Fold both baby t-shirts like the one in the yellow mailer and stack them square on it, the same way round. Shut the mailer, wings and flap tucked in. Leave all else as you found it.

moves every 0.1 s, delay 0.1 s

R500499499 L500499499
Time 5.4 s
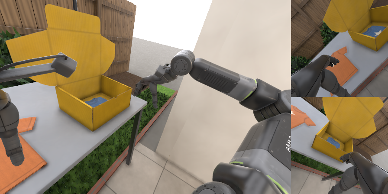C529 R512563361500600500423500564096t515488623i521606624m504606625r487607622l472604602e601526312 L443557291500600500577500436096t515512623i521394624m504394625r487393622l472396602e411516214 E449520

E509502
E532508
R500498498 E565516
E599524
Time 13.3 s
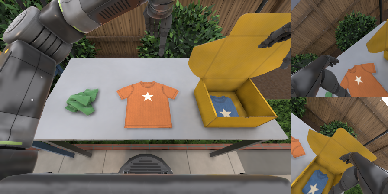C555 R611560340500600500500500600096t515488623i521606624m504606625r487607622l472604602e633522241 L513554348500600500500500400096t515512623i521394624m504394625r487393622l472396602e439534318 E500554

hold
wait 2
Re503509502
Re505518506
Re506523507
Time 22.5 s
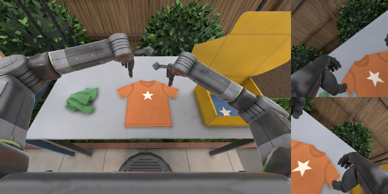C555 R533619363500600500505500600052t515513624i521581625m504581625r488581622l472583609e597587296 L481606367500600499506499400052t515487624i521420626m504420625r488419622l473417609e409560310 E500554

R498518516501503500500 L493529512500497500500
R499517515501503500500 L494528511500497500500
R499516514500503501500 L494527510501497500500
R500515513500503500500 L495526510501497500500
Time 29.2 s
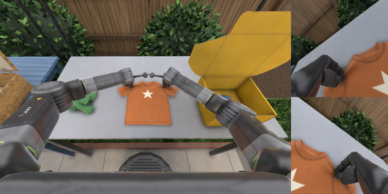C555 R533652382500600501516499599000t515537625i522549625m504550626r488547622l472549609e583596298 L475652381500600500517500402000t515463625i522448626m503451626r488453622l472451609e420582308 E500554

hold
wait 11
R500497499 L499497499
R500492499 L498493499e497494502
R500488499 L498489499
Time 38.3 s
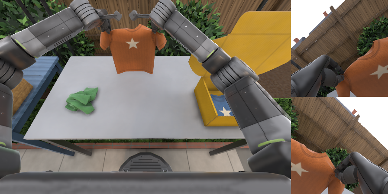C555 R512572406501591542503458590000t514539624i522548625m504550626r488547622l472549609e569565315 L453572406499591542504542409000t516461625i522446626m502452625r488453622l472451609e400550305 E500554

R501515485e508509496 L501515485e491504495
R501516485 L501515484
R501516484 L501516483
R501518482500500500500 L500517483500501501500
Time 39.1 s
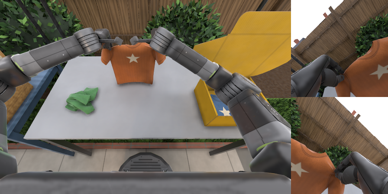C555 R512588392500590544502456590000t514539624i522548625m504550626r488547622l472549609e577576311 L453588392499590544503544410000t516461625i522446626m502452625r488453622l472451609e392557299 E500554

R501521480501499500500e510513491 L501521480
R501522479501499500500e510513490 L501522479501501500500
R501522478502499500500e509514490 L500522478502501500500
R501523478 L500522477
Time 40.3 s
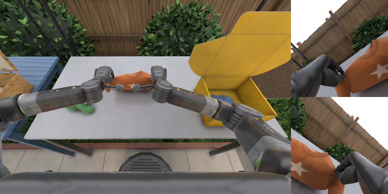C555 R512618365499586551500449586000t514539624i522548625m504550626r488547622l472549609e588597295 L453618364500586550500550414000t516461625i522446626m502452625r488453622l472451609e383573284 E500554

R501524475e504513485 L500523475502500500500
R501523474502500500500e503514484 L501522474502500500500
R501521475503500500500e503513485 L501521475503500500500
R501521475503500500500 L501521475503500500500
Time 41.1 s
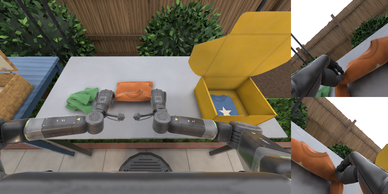C555 R512635346499582557500443582000t514539624i522548625m504550626r488547622l472549609e591608282 L453635345500583556500556417000t516461625i522446626m502452625r488453622l472451609e381584275 E500554

R500517477502500500500 L501516477502500500500
R501515478502500500500e500508489 L501516478502500500500
R501514479502500500500e501507490 L501514479503500500500
R501512479502500500500e500507489 L501512479
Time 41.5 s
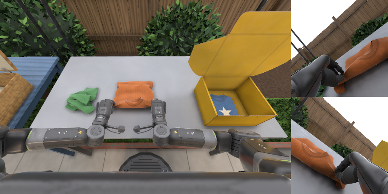C555 R512643335499580560500440580000t514539624i522548625m504550626r488547622l472549609e591611277 L453643334500580560501560420000t516461625i522446626m502452625r488453622l472451609e381588271 E500554

R501511479502500500500e499507488 L500510479502500501500
R501509480502500500500e499506489 L500509479502500500500
R501508480502500500500e499506489 L500508479502500500500
R500507480502500500500e499506489 L501507480502500500500
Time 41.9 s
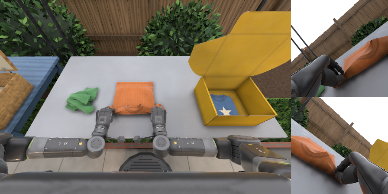C555 R512647327499578563500437578000t514539624i522548625m504550626r488547622l472549609e591614272 L453647326500578562501562422000t516461625i522446626m502452625r488453622l472451609e382592267 E500554

R500506480502500500500e499505489 L501506480502500500500
R501506481e499505490 L500505481
R501503488501500500500e500503494 L500503488
hold
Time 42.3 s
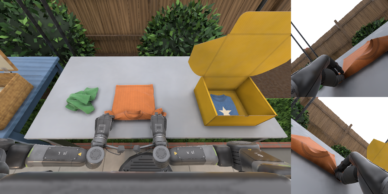C555 R512650318499577564499436577000t514539624i522548625m504550626r488547622l472549609e591616268 L453650317500577564500564423000t516461625i522446626m502452625r488453622l472451609e382594264 E500554

hold
hold
hold
hold
R500500502 L500500502
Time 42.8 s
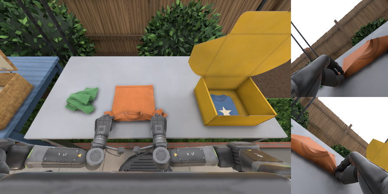C555 R512650318499576565500435576000t514539624i522548625m504550626r488547622l472549609e591617267 L453650317500577564500564423000t516461625i522446626m502452625r488453622l472451609e382595263 E500554

L500500503
R501500502
hold
hold
R501500500
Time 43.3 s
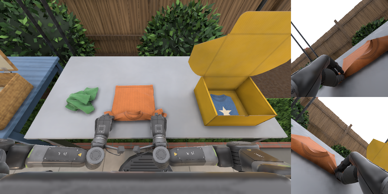C555 R512650319499576565500435576000t514539624i522548625m504550626r488547622l472549609e591617267 L453650318500577564500564423000t516461625i522446626m502452625r488453622l472451609e382595264 E500554

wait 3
Rt504528486i498486493m500492495r500502500l499502500 Lt503471486i498517492m503507496r500498500l500498500
R501499500499500500500t503512495i499500499m500503498r500507500l497509501 L501499500t501488494i499504497m502497499r499491501l499491501
Rt501491500i500514501m500515499r499517500l499517501 L501499500499500500500t499509499i498488500m500481501r499484500l499481501
R501499500499500500500t502483501i500516500m500520501r500519500l500519500 Lt498517500i496484500m500477502r500482500l500479500
R500499500498500500500t502480501i500519499m500516500r500513500l502512499 L500498500498500501500t498520501i498484499m500481499r501488499
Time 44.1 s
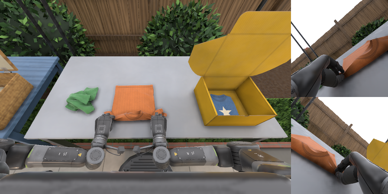C555 R512650318499577564499436577000t514540623i521553626m504555625r487554622l470557610e591617267 L453650318500577564501564423000t517459623i523444626m504446625r487445622l471443610e382595264 E500554

Rt500488501i500513500m500507500r500509500l501507499 Lt499512501i499491499m501493499r501491500l501493499
R500499500t500496500i500506500l501504500 L500498500499500500500t500504501i499497500r500495500
R501499500499500500500
Rt500498500i500499500 L501500500499500500500m500501500
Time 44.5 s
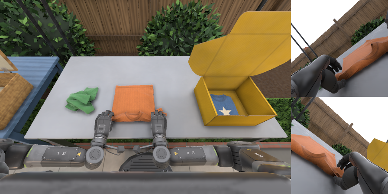C555 R512649318500578563499437578031t515525624i521571625m504570625r487569622l472571609e591617267 L453649317500578562500562422031t515476624i521429625m504429625r488431622l472428609e382594264 E500554

Rt500498500 Lt499502500
hold
Rt499498500
Lt500503500
hold
R501499496499499500500t499494501i500504500m500504500r500504500l500504500 L500499496t500508500i500496500m500496500r500495500l500496500
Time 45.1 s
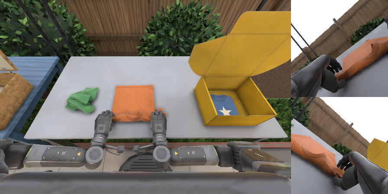C555 R512649318500578562499438578031t515523624i521570625m504570625r487570622l472572610e591616267 L453649317500579562500562421030t515475624i521430625m504430625r487430622l472428609e381594264 E500554

R502498489498498500500t500493501 L498497489499502500500t500509500
R504497485498497500500t500493501 L497496485498503500500t500509500
R505496486498497500500t500494500 L496495487497504500500
R506494492496496500500 L497494492496504500500
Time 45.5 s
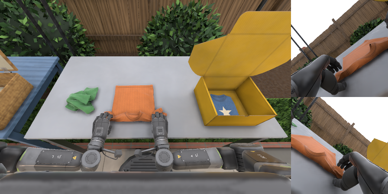C555 R513649314498580560497440580039t515519625i521573625m504574625r487574622l472576610e594616266 L452649313501580560499560420040t515482624i521426626m504426625r487425622l472424609e379592261 E500554

R507492497494495500500t500499500 L496492497494505501500t500499500
R508491502492495499500t500503500 L495490501492506501500t500496500
R509489503491495499500e516484510 L493489503491506501500
R510487503491494499500 L492487503491506501500
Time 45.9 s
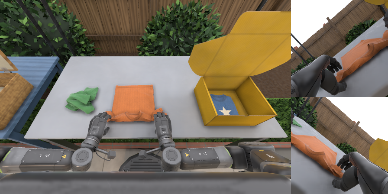C555 R515646312495584554492446584043t515516625i521574625m504574625r487574622l472576610e599612266 L450646311505585553492553416042t515484624i521426626m504426625r487425622l472424609e375585259 E500554

R510486503490493499500t500502500 L490486504490506502500
R510487504490493498500 L489486504490506502500
R511487504490493498500 L488486504490507502500
R512487505490493497500 L488487505490508502500
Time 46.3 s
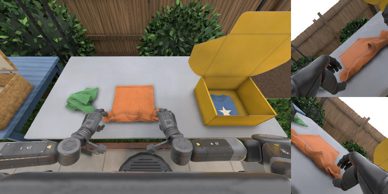C555 R519641312492591541483458589040t515519625i521574625m504574625r487574622l472576610e607604270 L446641312507591540483541410040t515481624i521426626m504426625r487425622l472424609e369573256 E500554

R513487507490492497500 L488488507490508503500
R513488508491492497500 L488488508491507503500
R514489509491492497500 L488488509491507503500
R513490510491493496500 L488489510491507503500
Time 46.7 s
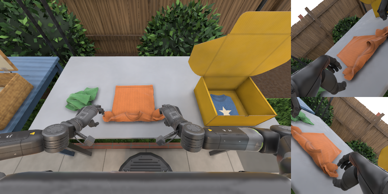C555 R525636314493597525470474592039t515520625i521574625m504574625r487574622l472576610e615594273 L440636314507597525471526408040t515481624i521426625m504426625r487425622l472424609e365562251 E500554

R513490511492493496500 L488490511492507503500
R513491511492493497500 L488491511492507503500
R513491511492494498500 L488492511493507503500
R512492511493494498500 L489492511493506503500
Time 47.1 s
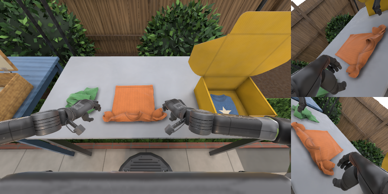C555 R530632318496599513459487590039t515520625i521574625m504574625r487574622l472576610e620583276 L435632318504599512460513409040t515481624i521426625m504426625r487425622l472424609e364556249 E500554

R511493511494495498500 L490493511493505503500
R511493511494495498500 L490493511494505502500
R511494511494495498500e504482504 L490494510494505502500
R508495509496496498500 L492495507495504502500
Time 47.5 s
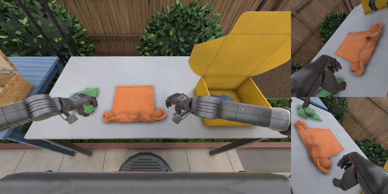C555 R534629322498600504453495588039t515520625i521574625m504574625r487574622l472576610e623575276 L431629321502600504454505412040t515481624i521426625m504426625r487425622l472424609e364554249 E500554

L497497504
hold
R501499500
hold
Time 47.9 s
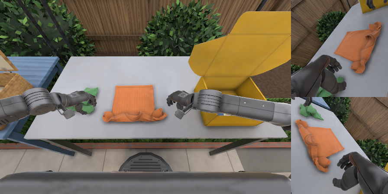C555 R536628324500600501450499586039t515520625i521574625m504574625r487574622l472576610e624572277 L429628323500600500450500413040t515481624i521426626m504426625r487425622l472424609e364554250 E500554

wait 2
R500500499 L501499499
hold
L500500499
hold
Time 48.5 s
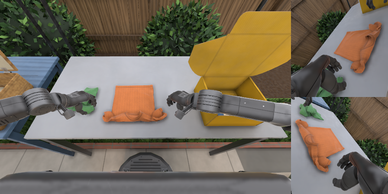C555 R536628324500600501450499586039t515520625i521574625m504574625r487574622l472576610e624572277 L429628323500600500450500413040t515481624i521426626m504426625r487425622l472424609e364554250 E500554

hold
R491499504498498499500t500498500i500503500m500502500r500503500l500503500 L510499504498502501500t500503500i500497500m500497500r500497500l500496500
R482499508496496498500t500492500i500508500m500508500r500508500l500508500 L519499508497504502500t500508500i500491500m500491500r500491500l500490500
R477500510496495497500t500487500i500513500m500513500r501513500l500513499 L524500511496505503500t500514500i500486500m500486500r500487500l501488500e507503532
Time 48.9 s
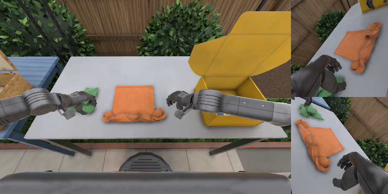C555 R535628324500600500449500586040t515519625i521574625m504574625r487575622l472577610e623572279 L430628323500600499450499414041t515481624i521425626m504425625r487425622l472423609e364554252 E500554

R475501510496495496500t500483500i500516500m500517500r501515500l501512498 L524501511496506503500t500517500i500483500m500483500r500485500l501488498
R475502509495494496500t500482500i500517500m500518500r500517499l501512497 L525501510496506504500t500518500i500483500m500482500r500484499l501488496
R475503508495494496500t501483499i500515500m500518500r500518499l500512495 L525503509495506504500t501515500i500486500m500482500r500485499l500489495
R475504508495493496500t501486498i500511500m500514500r500512500l500510496 L526504508494507504500t500513499i500491500m500487500r500486500
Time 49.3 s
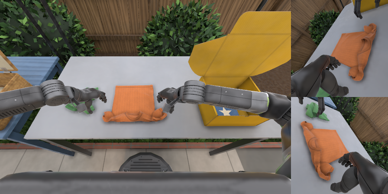C555 R526629327505600494443507582069t515505625i521589625m504589626r488589622l473590608e613574290 L438629327495600494444493418072t515496624i521409626m504409625r487410622l473410609e368556265 E500554

R474505507495493496500r500507500l499508496 L526505508494507504500i500493499
R475505506495493496500t500496499i500504499r500504500e471498523 L525506507494507505500l499494497
R477507505495493496500 L523507505495507505500l499494497
R479508505495494497500 L521509503496506504500l499494497
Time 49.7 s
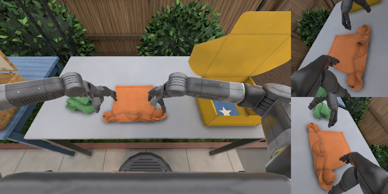C555 R515631330512598487436518575096t516489623i521602625m504606626r488604622l472602603e601575301 L449631330488598486437482425096t515511623i521396625m504394626r487394622l473403606e376559280 E500554

R482511503496495497500 L519511501497505502500l499495497
R484515501 L517515499
R486519499 L514519499
R490521498 L510521499
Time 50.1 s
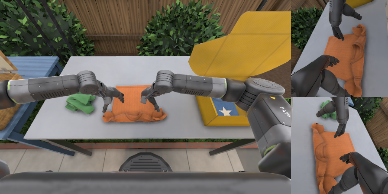C555 R507635332519597482431526568096t515488623i521606624m504606626r487607622l472604602e591577306 L457636331482597481432474432096t515512623i521394624m504394626r487393622l472397603e383562289 E500554

R495520498 L507520498
R498519496 L504518496
R499517495 L502515495e504505502
R500510496 L501509496500500501500
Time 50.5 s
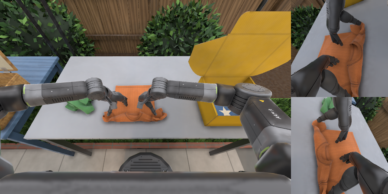C555 R503645331519597482431526568096t515488623i521606624m504606626r487607622l472604602e587582305 L461645330482597482432475432096t515512623i521394624m504394626r487393622l472398604e386567291 E500554

hold
R501499499
L500499499
hold
hold
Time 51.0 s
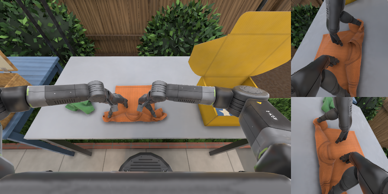C555 R503648330518597482431526568096t515488623i521606624m504606626r487607622l472604602e587583304 L461648330482597481432474432096t515512623i521394624m504394626r487393622l472398604e386567291 E500554

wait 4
R501499494 L500499494
R501499489 L500499489
R501499486 L500499486
R502499486 L500499486
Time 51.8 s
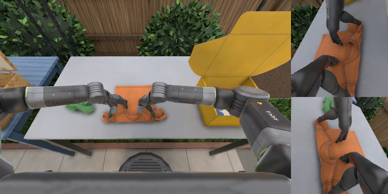C555 R503648328518597482431526568096t515488623i521606624m504606626r487607622l472604602e588584304 L461648328482597482432474432096t515512623i521394624m504394625r487393622l472398604e385567290 E500554

R502499485 L500499485
R502499485 L500499484
R502499483 L499499483
R502500482e504500498 L499499483
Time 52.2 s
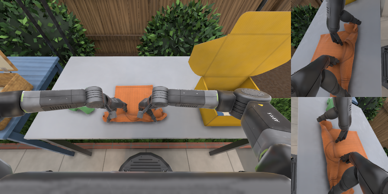C555 R503648323518597482431525568096t515488623i521606624m504606626r487607622l472604602e589585303 L460648322482597482432474432096t515512623i521394624m504394625r487393622l472398604e383568288 E500554

R502500481 L499499482
R503499481 L498499481
R503499480 L498499480
R503499480 L498499480
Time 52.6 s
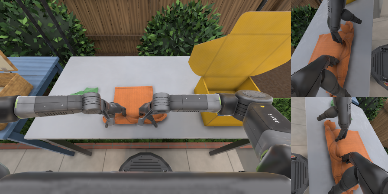C555 R504648315518597482431525568096t515488623i521606624m504606626r487607622l472604602e591586301 L460648315482597482432474432096t515512623i521394624m504394626r487393622l472398604e381568284 E500554

R503499481 L497499480
R504499481 L498499481
R504499481 L498499482
R504499482 L498499482
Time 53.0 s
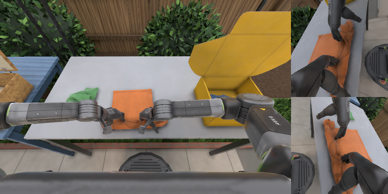C555 R505648307518597482431525568096t515488623i521606624m504606626r487607622l472604602e593588299 L458648307482597482432474431096t515512623i521394624m504394626r487393622l472398604e378569280 E500554

R504499484 L498499484
R504499485 L498499485
R504499486 L497499486
R505499487 L496499487
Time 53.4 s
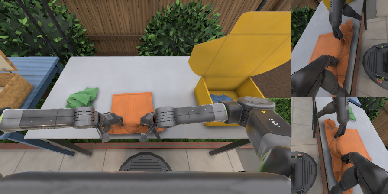C555 R507648301518597482431525568096t515488623i521606624m504606626r487607622l472604602e594589297 L457648301482597482432474431096t515512623i521394624m504394626r487393622l472398604e376570277 E500554

R505499488 L496499488
R505499489 L497499489e496496495
L498499493
R502500498
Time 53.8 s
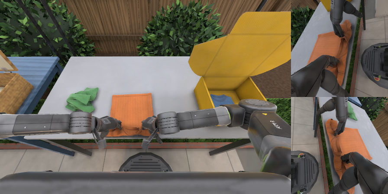C555 R509648296518597482431525568096t515488623i521606624m504606626r487607622l472604602e596590296 L455648295482597482432474432096t515512623i521394624m504394625r487393622l472398604e374569274 E500554

hold
hold
R500499500 L501499500
hold
hold
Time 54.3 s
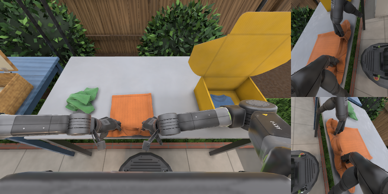C555 R509648295518597482431526568096t515488623i521606624m504606626r487607622l472604602e596591295 L455648294482597481432474432096t515512623i521394624m504394625r487393622l472398604e374568273 E500554

hold
R500500501
hold
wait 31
L500489504501501499500
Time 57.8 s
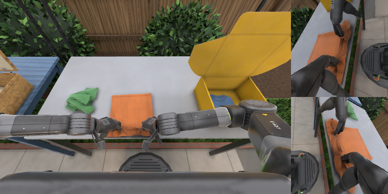C555 R509648295518597482431526568096t515488623i521606624m504606626r487607622l472604602e596591295 L455648294482597482432474432096t515512623i521394624m504394625r487393622l472398604e374569273 E500554

L500479507502503498500
L501476510502503497500
L502479511502504497500
L503485515502504498500
